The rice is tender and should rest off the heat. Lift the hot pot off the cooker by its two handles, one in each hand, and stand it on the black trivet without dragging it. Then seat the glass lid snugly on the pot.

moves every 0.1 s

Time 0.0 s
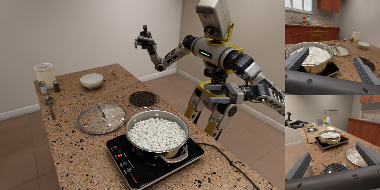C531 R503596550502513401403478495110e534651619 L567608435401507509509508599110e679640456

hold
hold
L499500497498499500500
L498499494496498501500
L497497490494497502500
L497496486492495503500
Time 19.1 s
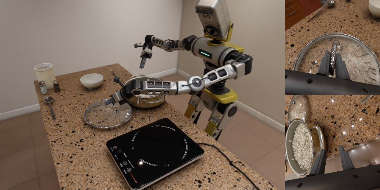C531 R495640578471576442474551582031e555626660 L448647475424559526549525584014e562617470

L503467479
L502460486
L502456495
L504457502
L511463511
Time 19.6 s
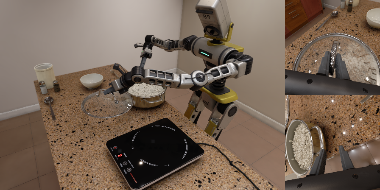C531 R495640578471576442474551582031e555626660 L450626471424559526548526584014e563608464

L520471519e512512479
L528482526e515520478
L535489533e518521477
L539496538
L540498539
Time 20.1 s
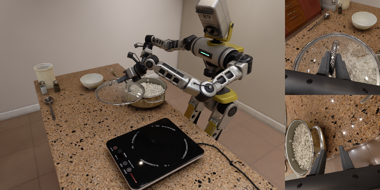C531 R495639578471576442474551582031e555626660 L468619488423559525548526584014e571616453

L540500539
L540500539
L540499539
L539498539
L538501537
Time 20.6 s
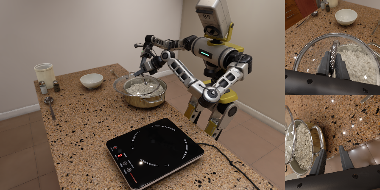C531 R495640578471576442474551582031e555626660 L490620509423559525548526584014e576622449

L535503535
L527507527
L517511517
L509509508
hold
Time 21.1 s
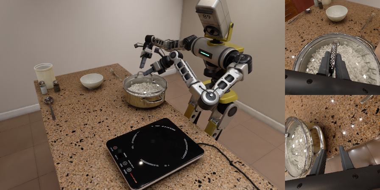C531 R495640578471576443474551582031e555626660 L500624519424559526548526584014e576627451

hold
hold
hold
L501500500501500501500
L502502500
L502503499
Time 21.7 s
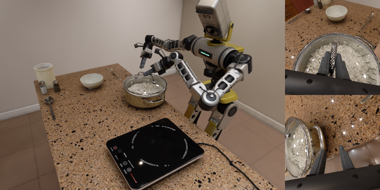C531 R495640578471576442474551582031e555626660 L501625519423559526548525584014e577628451

L502503500
L501504500
L501504500
L500503499
L501505500501500500500
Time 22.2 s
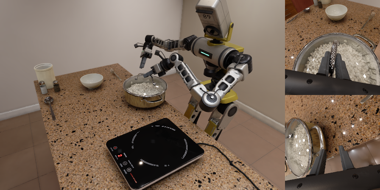C531 R495640578471576442474551582031e555626660 L501628519423558527548525584014e578629451

L501506499
L501506499
L502505499
hold
hold
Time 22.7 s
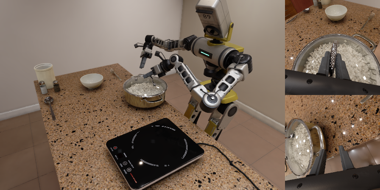C531 R495640578471576442474551582031e555626660 L501629519423557527548525584014e579630451

L501505499499499498534
hold
L501501500
L501498500
L504491500
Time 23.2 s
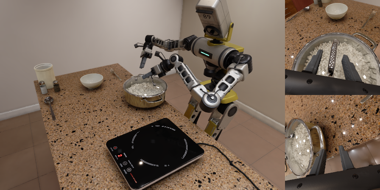C531 R495640578471576442474551582031e555626660 L501629519423559526548525584048e578630451

L507483500
L512473501
L516467501
L517464501
L516465501
